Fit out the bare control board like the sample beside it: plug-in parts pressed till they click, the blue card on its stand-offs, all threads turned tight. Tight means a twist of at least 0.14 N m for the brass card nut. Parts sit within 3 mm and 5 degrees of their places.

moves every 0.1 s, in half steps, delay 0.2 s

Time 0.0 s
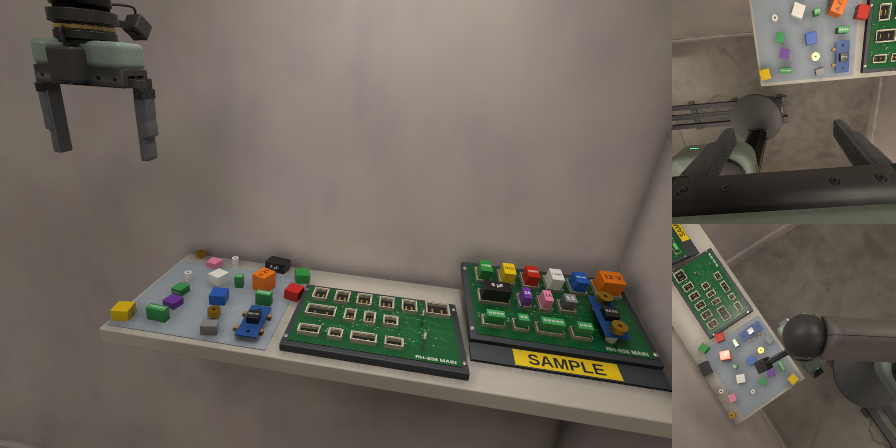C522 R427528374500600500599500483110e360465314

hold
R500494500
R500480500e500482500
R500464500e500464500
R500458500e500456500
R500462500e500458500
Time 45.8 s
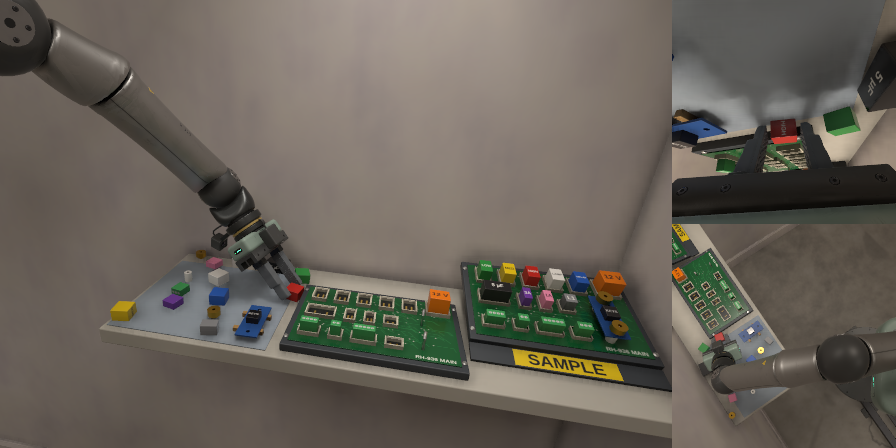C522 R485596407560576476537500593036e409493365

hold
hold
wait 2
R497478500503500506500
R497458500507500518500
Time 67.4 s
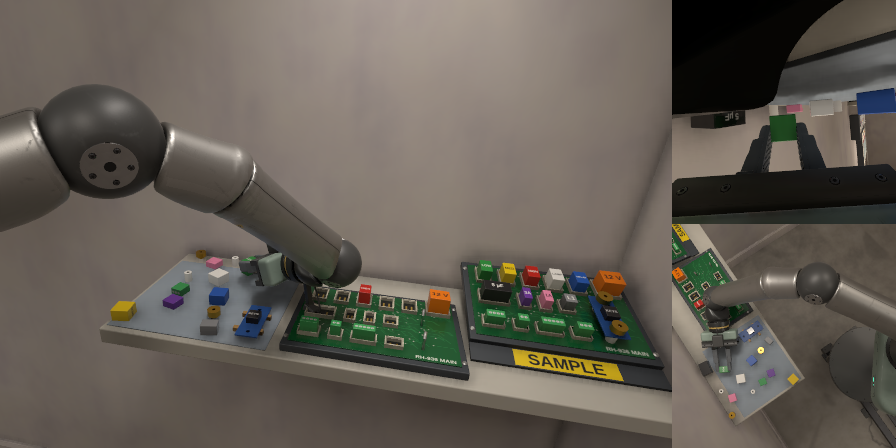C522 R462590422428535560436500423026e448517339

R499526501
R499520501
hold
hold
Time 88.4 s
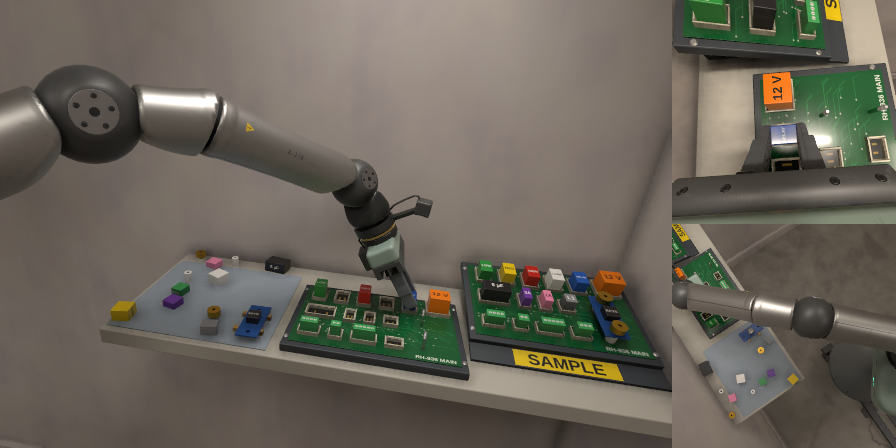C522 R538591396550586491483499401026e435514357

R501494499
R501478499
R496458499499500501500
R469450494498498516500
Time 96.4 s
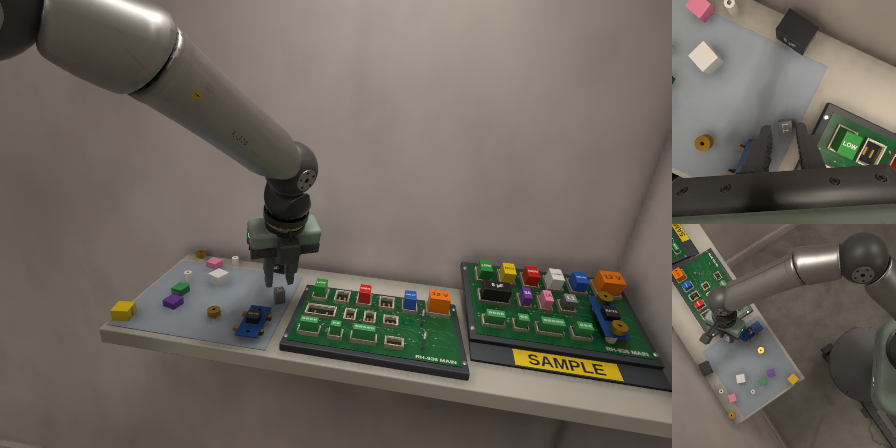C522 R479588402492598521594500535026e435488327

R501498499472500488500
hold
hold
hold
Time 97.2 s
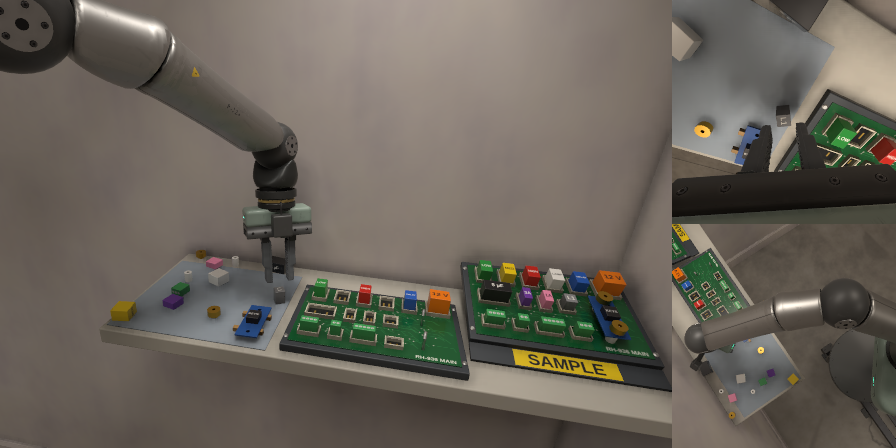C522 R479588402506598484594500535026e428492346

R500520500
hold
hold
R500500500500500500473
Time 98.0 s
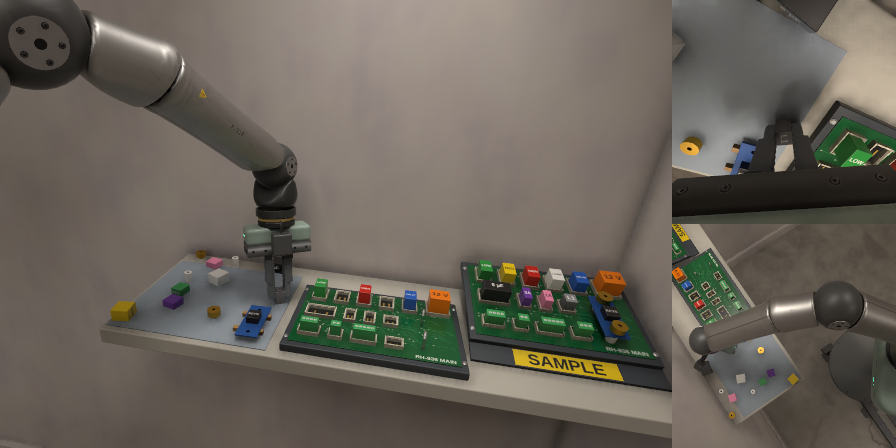C522 R479596402506598484594500535017e429495347

hold
R500478500
R501454499500498500500
R514440495500492500500
R531442489501482501500
R563462478503462503500
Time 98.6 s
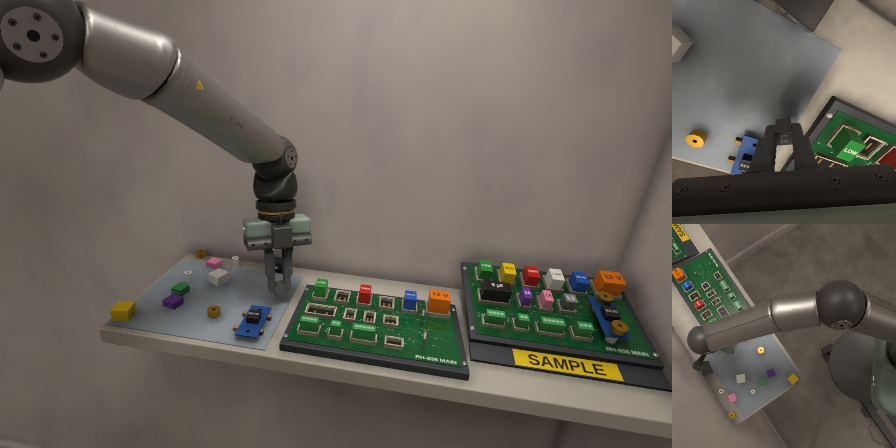C522 R479591402506598484594500535016e428492346

R590484469503444503500
R602498465503436500500
R604500464501436499500
R604500464501436499500
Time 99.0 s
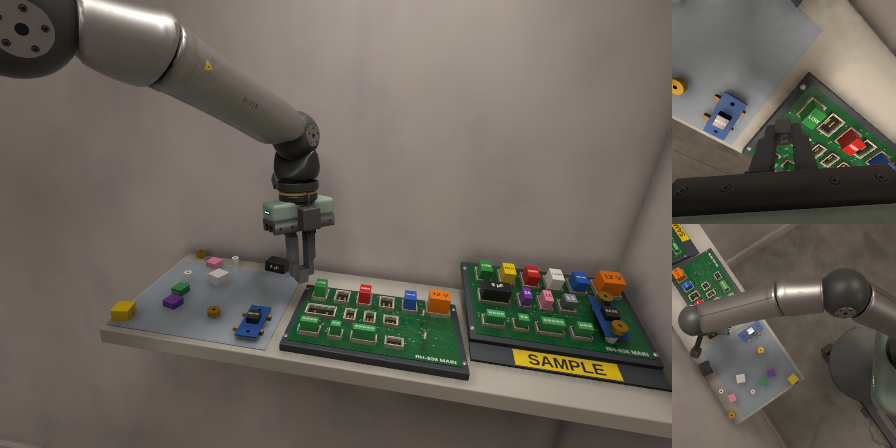C522 R492582398508599487580501560016e433493340

R604504464500436497500
R595510466500440497500
R581518472499448496500
R550528482499468496500
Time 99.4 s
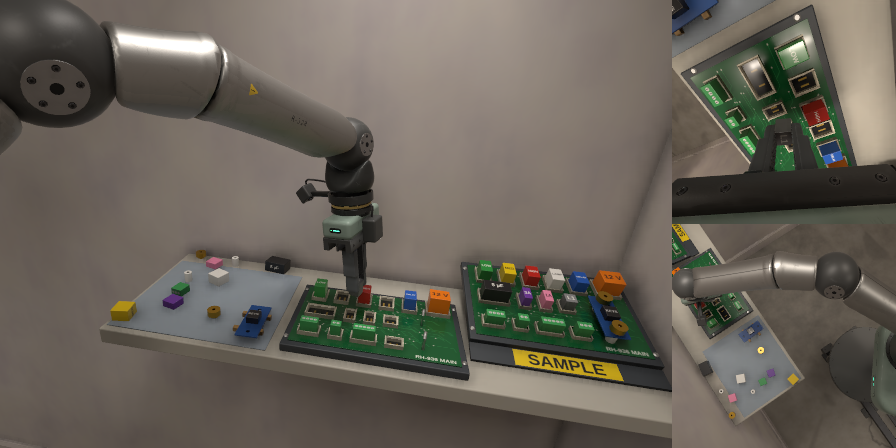C522 R516582389514599494542500591016e443502334

R518530493500486497500
R504520499
hold
R500500500
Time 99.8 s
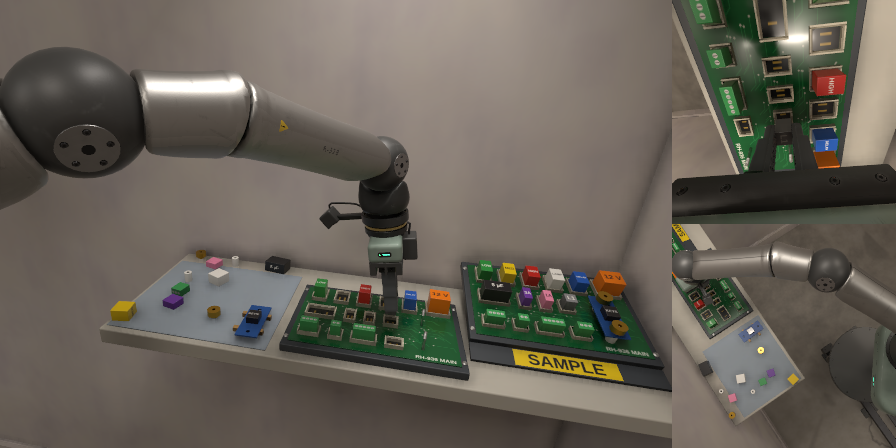C522 R527588385517598497517500599016e448510331

hold
R500502500
R500510500
R501520501500500503500
R501528501e510522499
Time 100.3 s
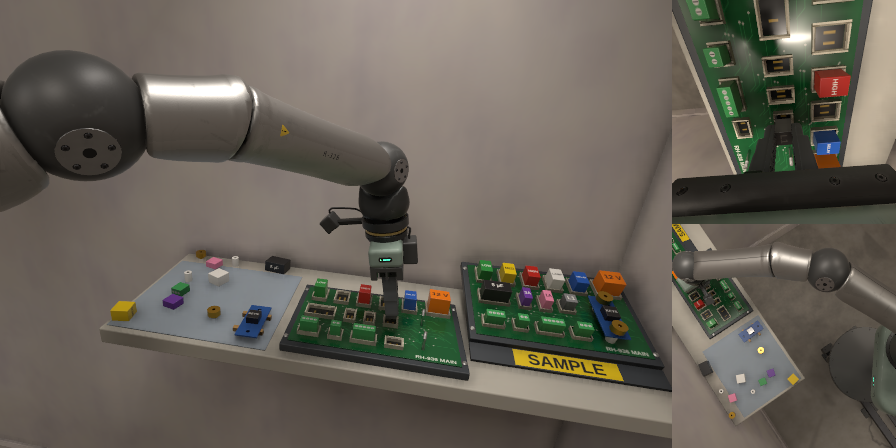C522 R527589385517598497517500599016e449511331

R500536500
R500544500
R499544501
R499544501
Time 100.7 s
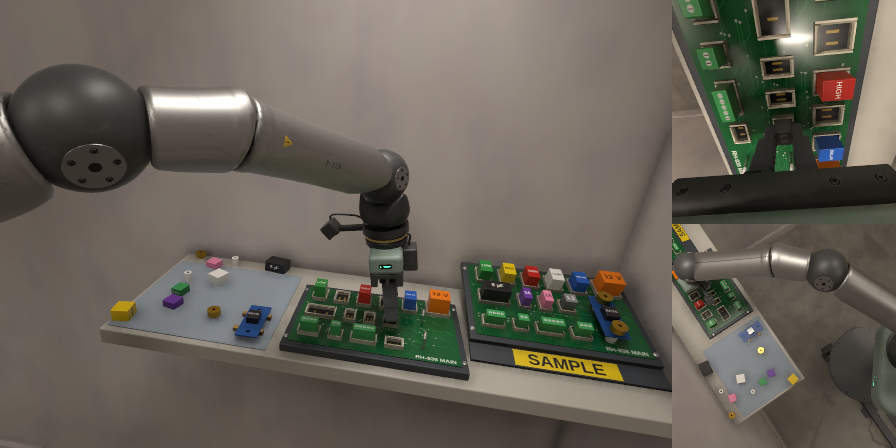C522 R528592385517599497517500599016e450513331

hold
hold
R500522500
R500502500
R500498500
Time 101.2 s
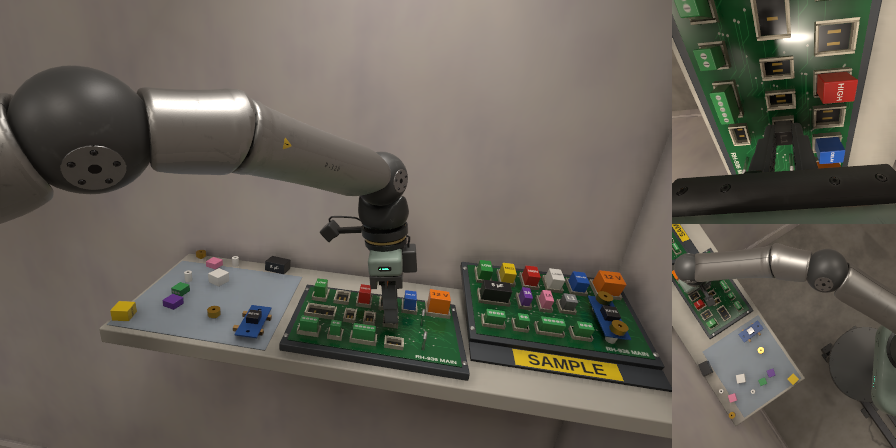C522 R528592385517598497517500599016e450514331

hold
hold
R499498501500500500510
R499498501500500500507
hold
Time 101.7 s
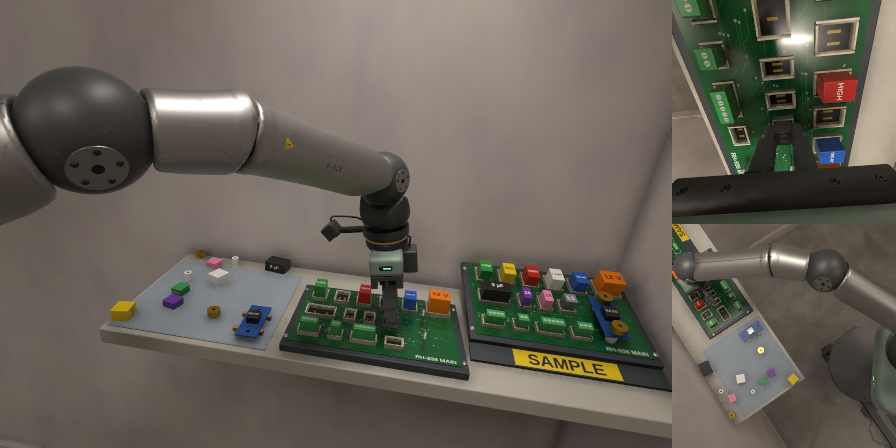C522 R528592385516599497517500599016e450513331

hold
R500488500
R500466500
R484452510504510499500
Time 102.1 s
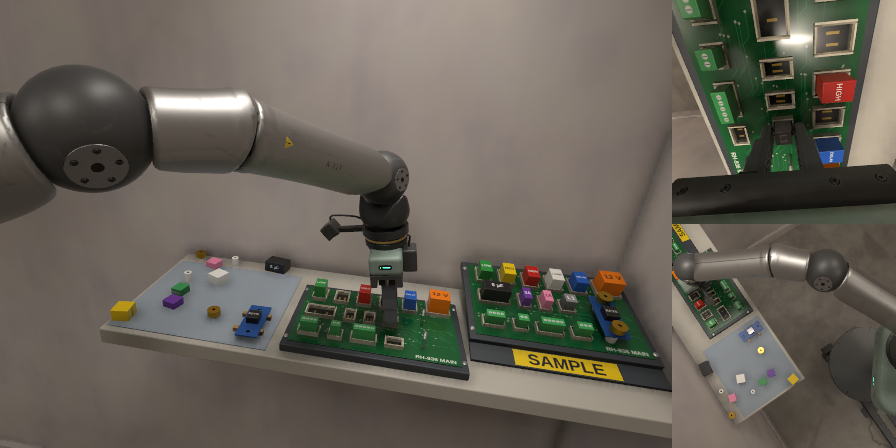C522 R528592385516599497517500599023e450513331

R457454525511526500500
R429466538517542500500
R410484548523554500500
R400496555524558502510
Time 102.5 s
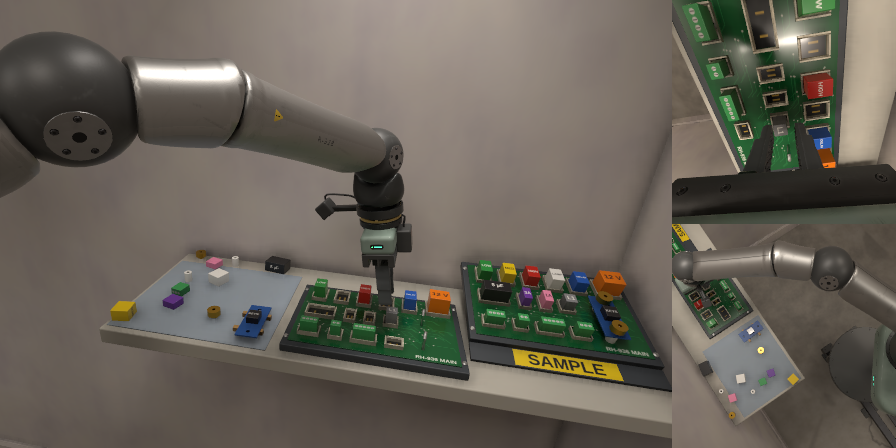C522 R523583388517599500526496596023e447506330

R400500555524558505500
R400500555525560506500
R400498555527560508500
R399498556527558510500
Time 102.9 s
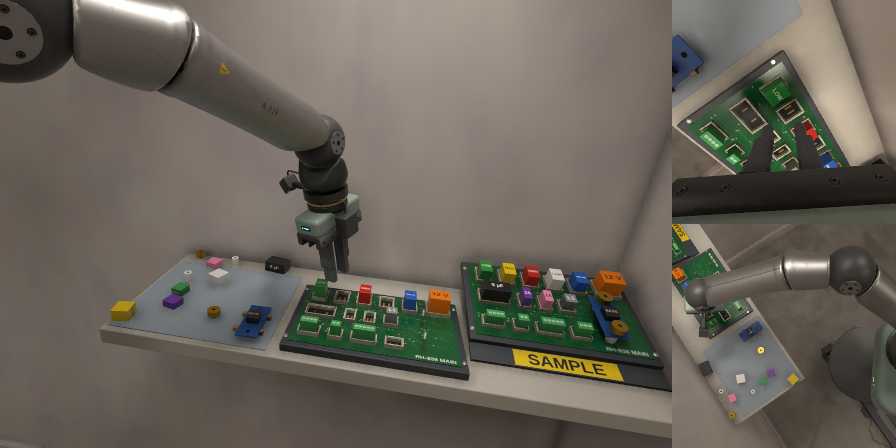C522 R502581400518598510564481575023e436491331

R399500556525558512500
R399500556527558513500
R399498556527558516500
R400498555525558517500
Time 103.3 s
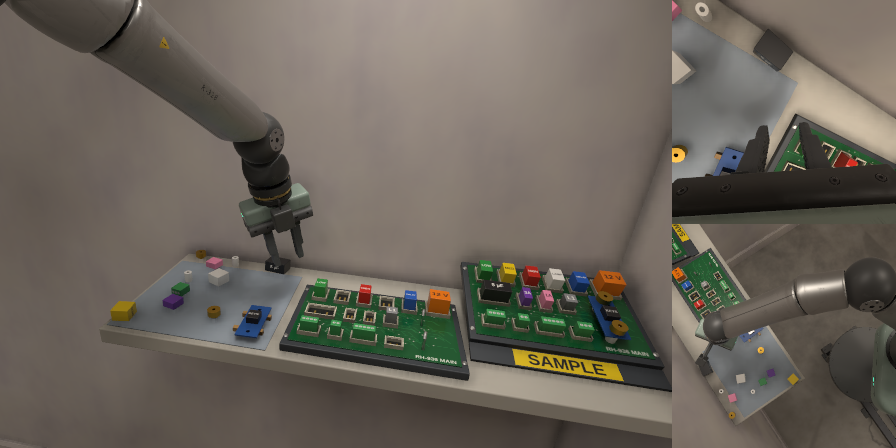C522 R479581412518596522591475534033e423480335

R400500555525556517500
R400502555527554519500
R406508552525552520500
R427518540518540516500
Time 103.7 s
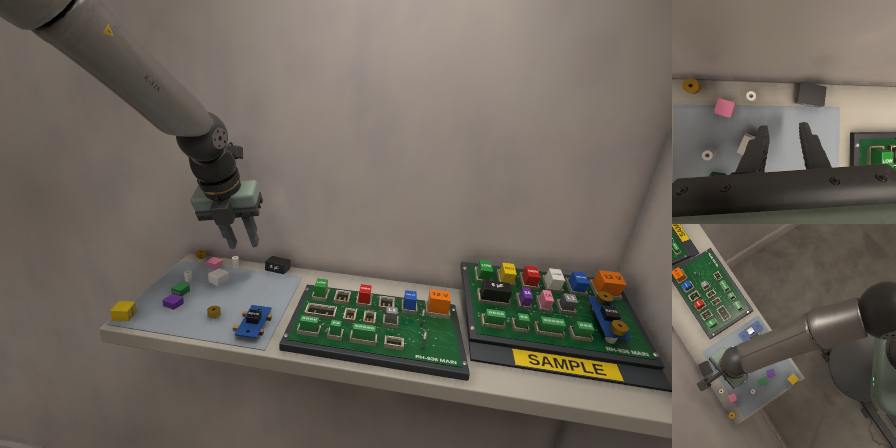C522 R457581425519593533598485487033e410474341

R461530521510520510500
R489526505504506504500
R499514501501502501500
hold
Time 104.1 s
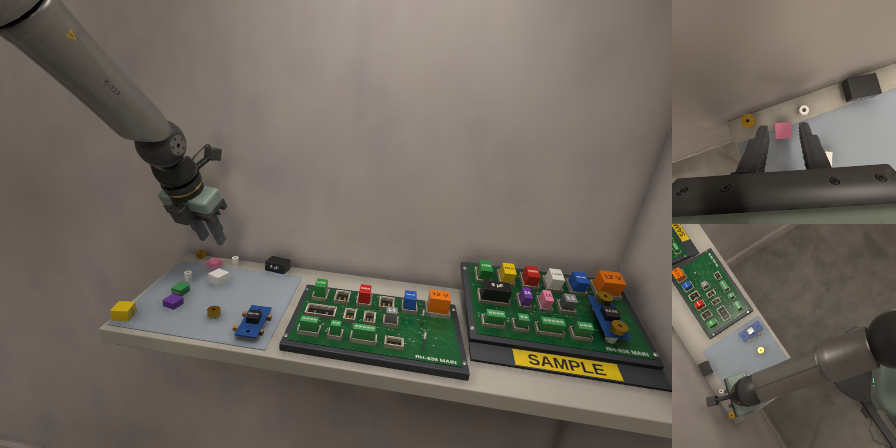C522 R441583433519590540591499458033e401473347

hold
hold
R500512500501500499500
R501528499503500497500
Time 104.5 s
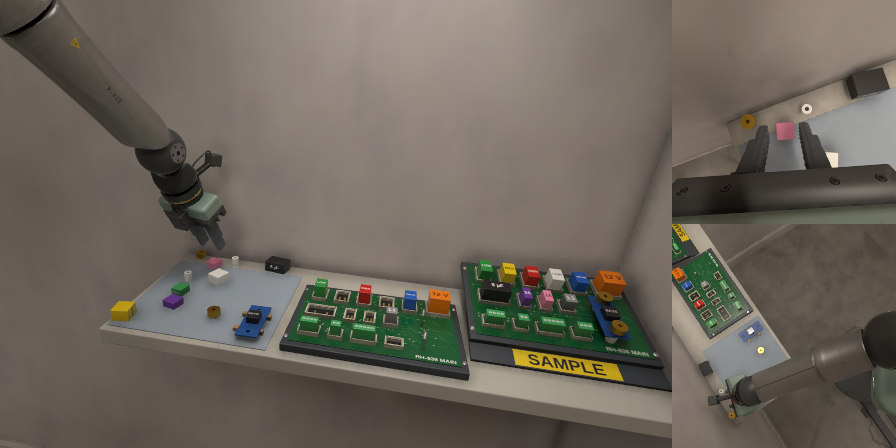C522 R441586433519589540590500457033e401474348

R501536499
R500536500
R500532500
R500524500
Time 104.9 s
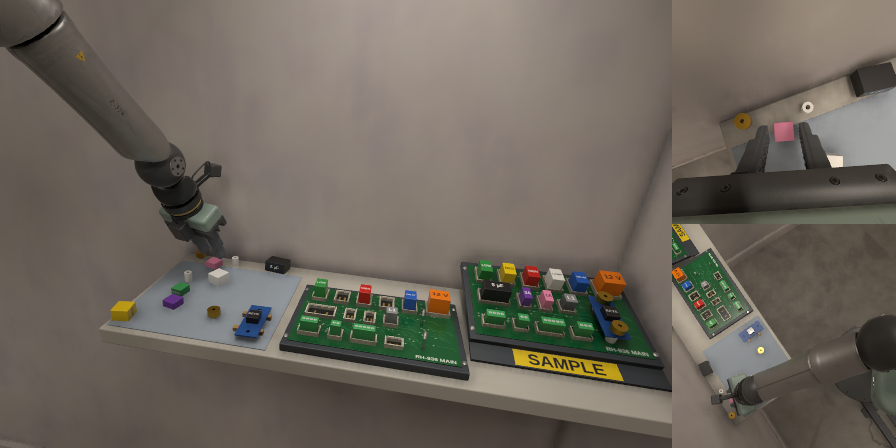C522 R441592433520589542590500457033e402476350

R500514500
R500504500
hold
R500498500500500500466
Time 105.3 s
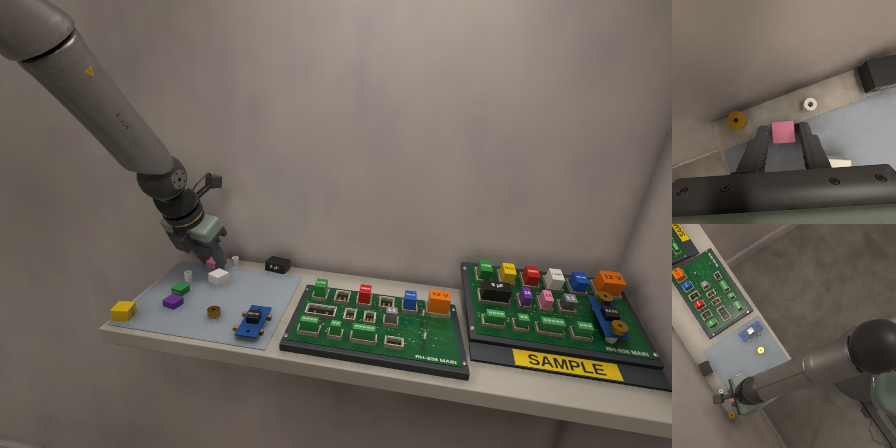C522 R441597433520589542590500457033e403478353

hold
hold
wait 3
R500480500
R501458499501504501500
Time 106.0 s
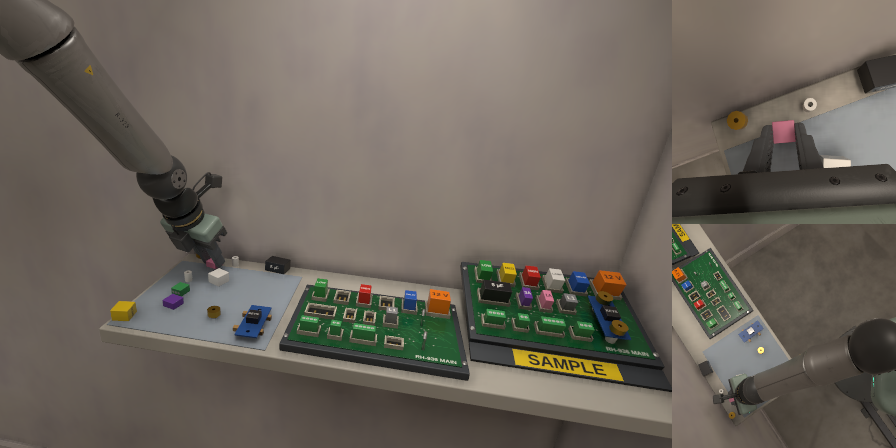C522 R441596433520589542590500457023e403478353

R503450492510520510500
R507458487518536519500
R512476480525550529500
R513492476532560536500
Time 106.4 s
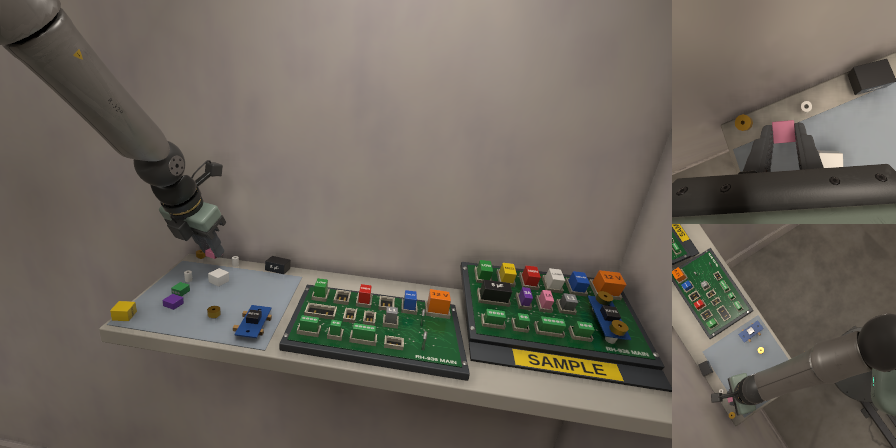C522 R441590433520588542589502454023e401475348

R515498475533562540500
R513498473532560542500
R513500473532558544500
R515500475533558546500
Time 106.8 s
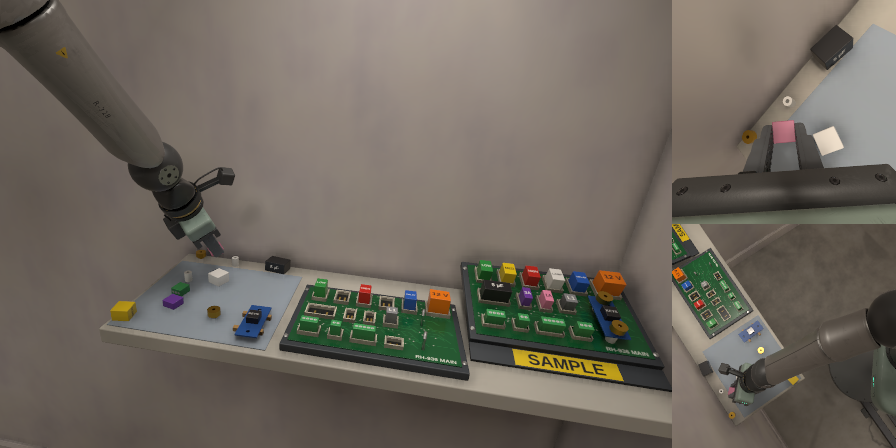C522 R444586428519582554553537424023e407472339

R515500475533556549500
R513500476532554550500
R515498475532552553500
R513500476533550554500e581560408
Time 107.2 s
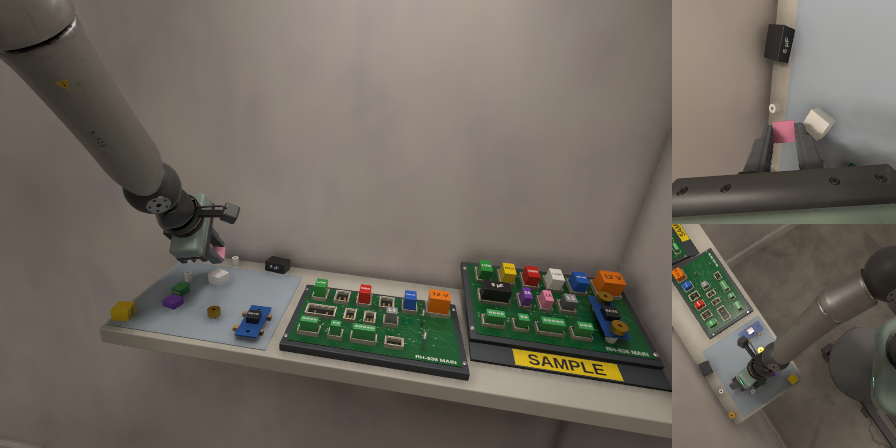C522 R447586422518574565499566425023e424476323

R515498475532548556500e577572407
R513498476530546557500
R515500475530544560500
R515502475532544561500
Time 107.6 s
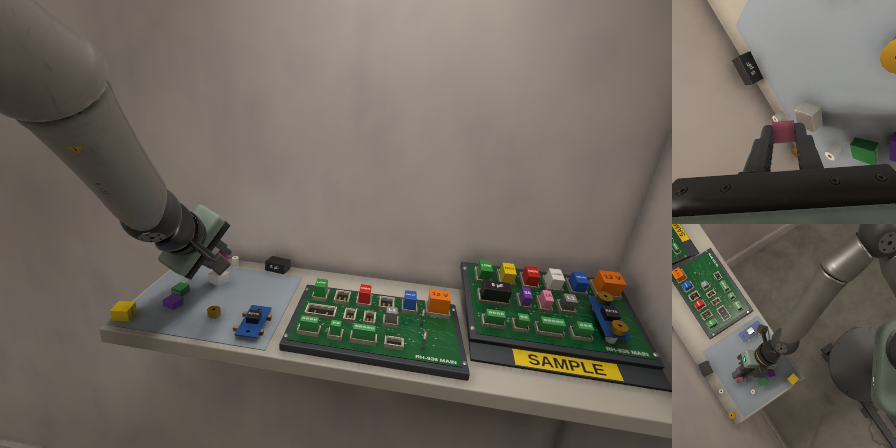C522 R450585416517564575444569453023e441489303

R512500475532540561500
R512502475530538563500
R513512476527534560500
R512522480523528553500
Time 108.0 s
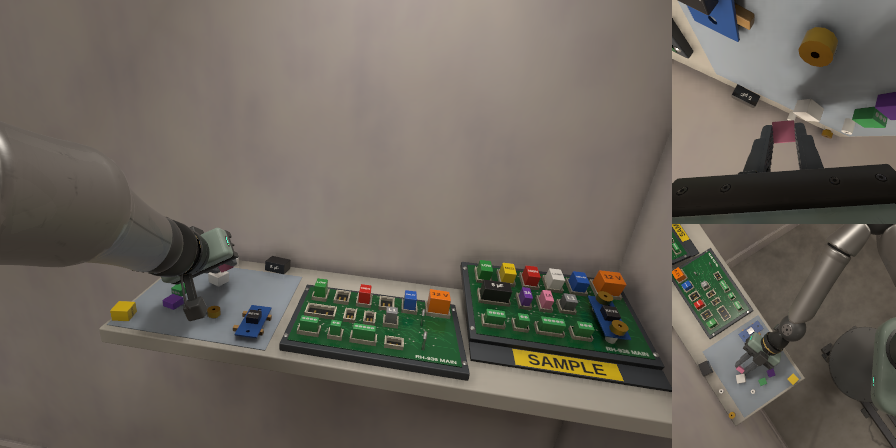C522 R453585410516553583408539492023e453512282

R506528489515516533500
R501532496507506513500
R500522500
hold
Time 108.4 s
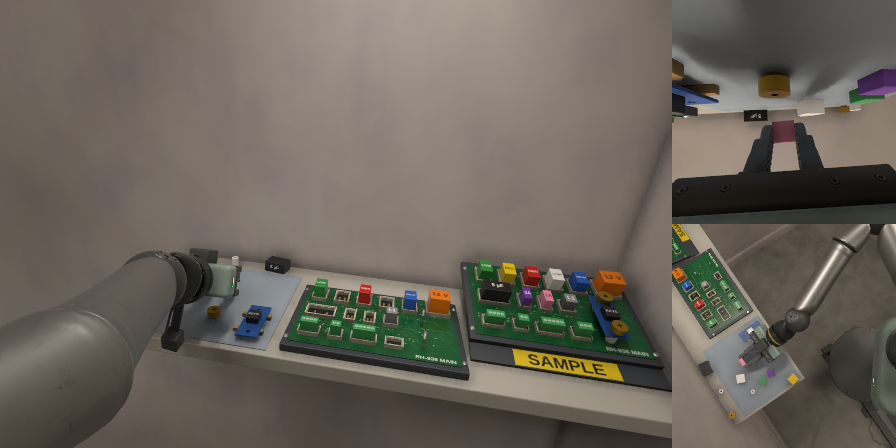C522 R455589406515544588401501516023e456537268

hold
R500500500
R500502500
R500514500496500501500
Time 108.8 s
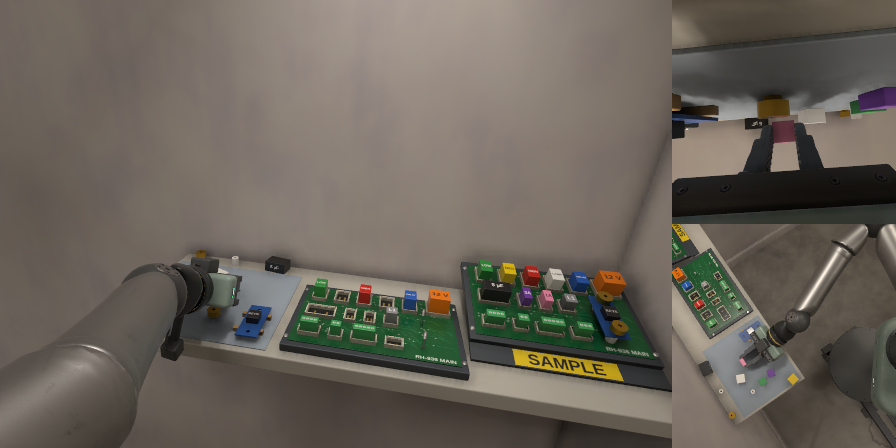C522 R456592406515544589401500517023e457541268

R500524500494500503500
R500518500496500501500
R500506500
hold
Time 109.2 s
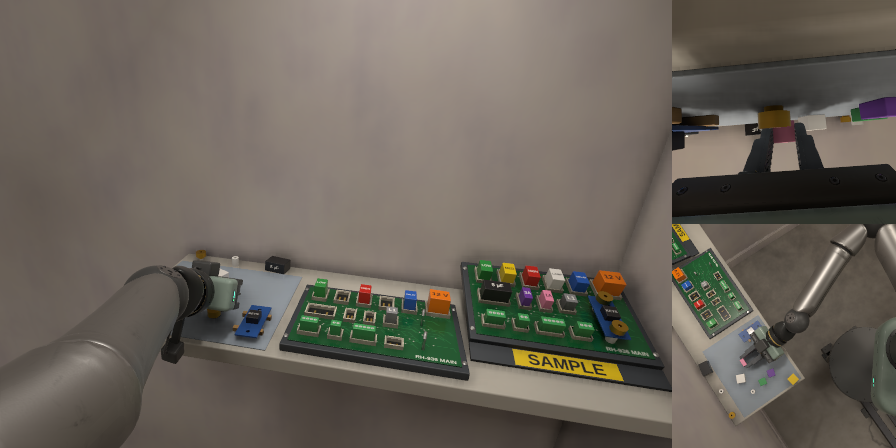C522 R456595406515546588401499517023e457541269

hold
R500500500500500500510
hold
hold
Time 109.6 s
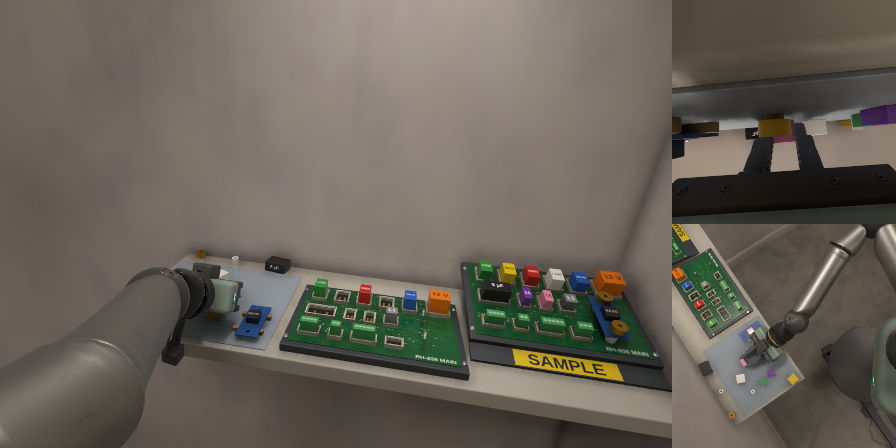C522 R456596406515547587401499517023e457541269

hold
R500496500
R500478500
R500460500499498499500
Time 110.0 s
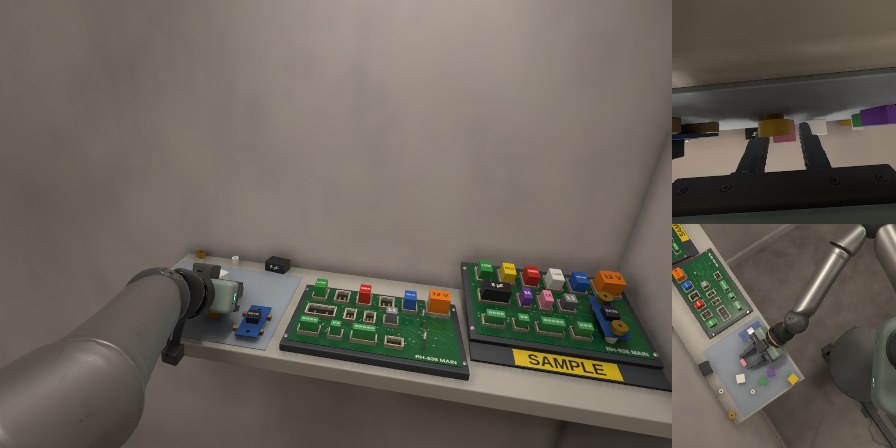C522 R456596406515547587401499517033e457541269

R500460500490488496500
R499468501479476493500
R499474501475472491500
R501484501478466491500
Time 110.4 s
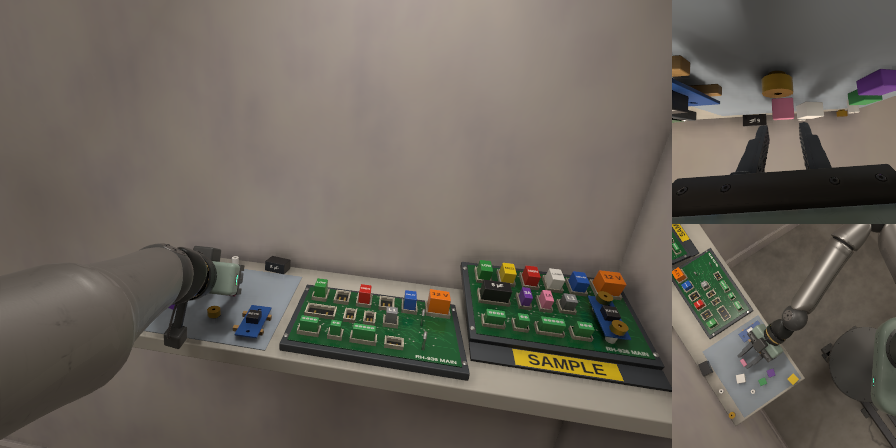C522 R455588406510551585401502510033e455527271

R503494503478458491500
R501496501475456491488e433398618
R501496501475446494500
R501500499475430497500
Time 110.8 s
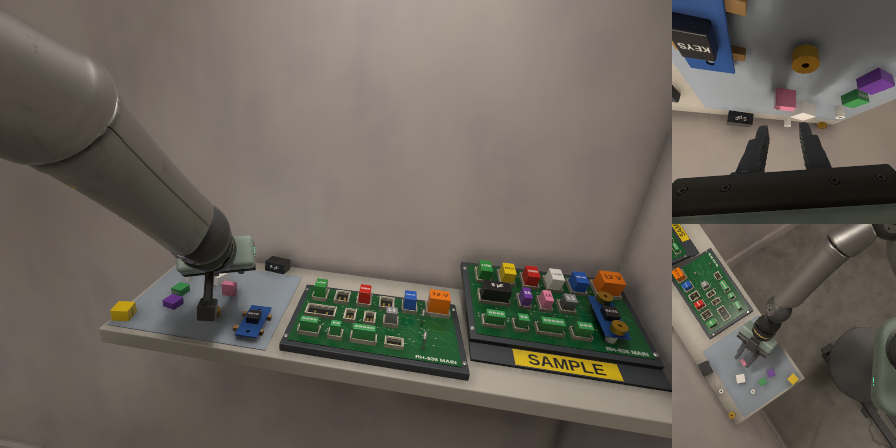C522 R456585407491566575402509481031e443492293

R501502499479420501500
R501502499487420507500
R501504499494420514500
R500502500501420521500
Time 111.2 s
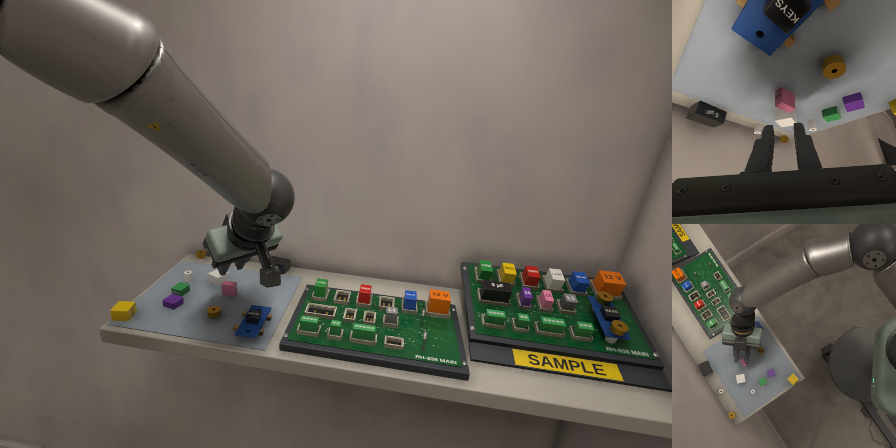C522 R456585407458577549427504432021e438487314

R500502500507432524500e547608555
R500502497509448524500
R500500497507468516500
R499500501503488506500
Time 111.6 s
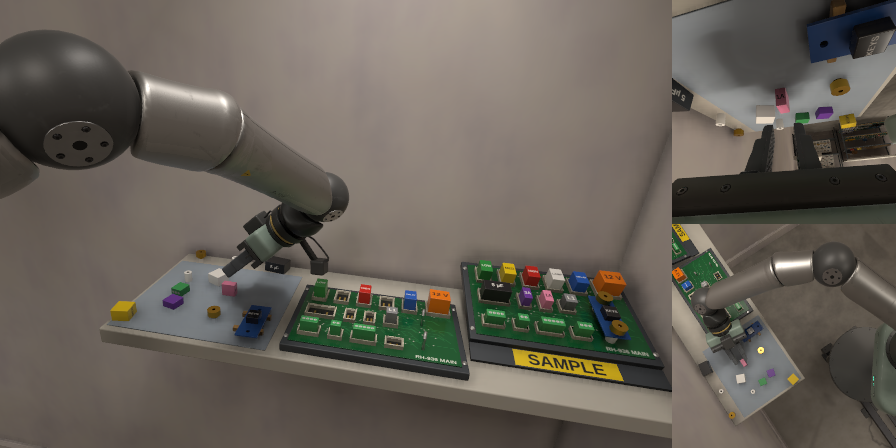C522 R457585406428567519473498404021e448507328

hold
R500498500
hold
hold
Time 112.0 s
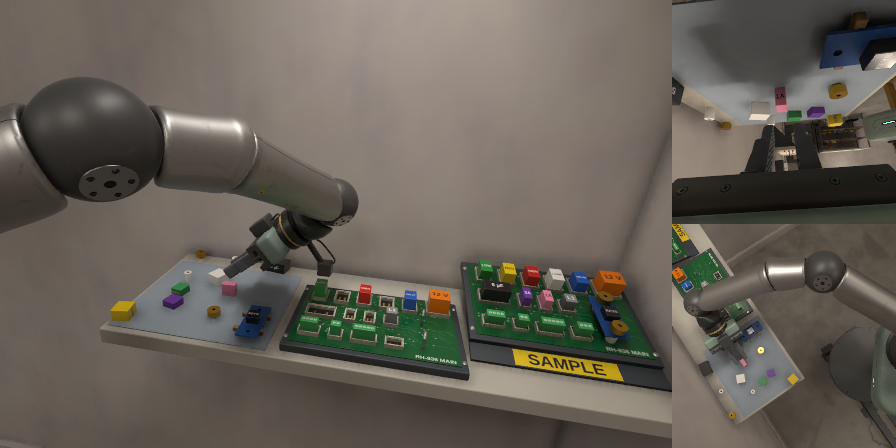C522 R457586406424563513483499401021e450515332

R500514500501498501500
R500528500501496501500
R501536501
R499536501
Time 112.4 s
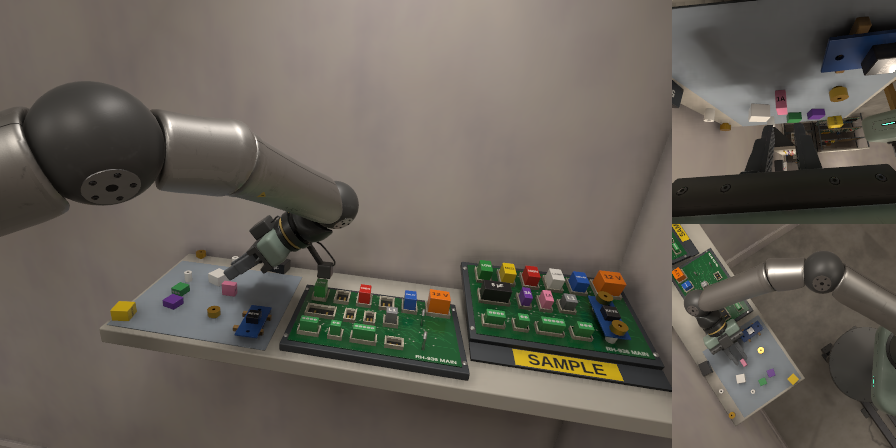C522 R457587406423563512484500401021e451516332

R500532500
R499524499
R500514500
hold
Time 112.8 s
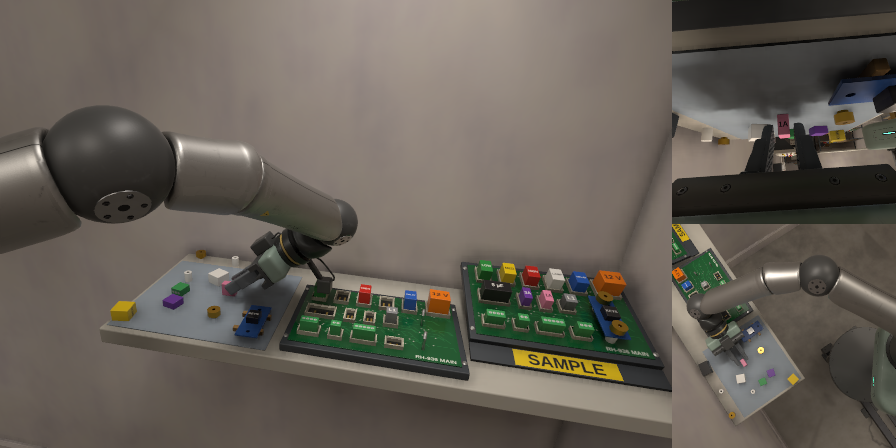C522 R457594407423563512485500401021e452521334

hold
R500498500500500500478
hold
R500500500
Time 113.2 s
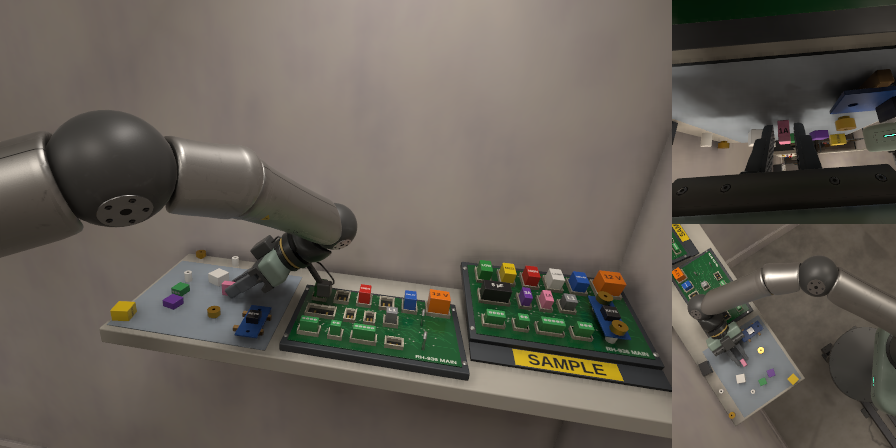C522 R457596406423563512485500401021e452522334

hold
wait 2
R500478500
R504454499501498499500
R517442495513494490500
